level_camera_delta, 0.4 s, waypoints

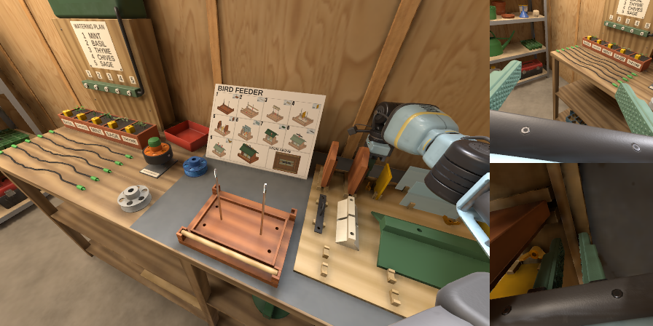R 432 443 518, -7 99 -14, 39 16 91, 19. L -584 140 -71, -45 9 89, 88 16 44, 110. Base. Head -16 38. Camera 482, 0 62 79, 100 0 0

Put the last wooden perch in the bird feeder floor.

R500517498 L500500500 B500500500
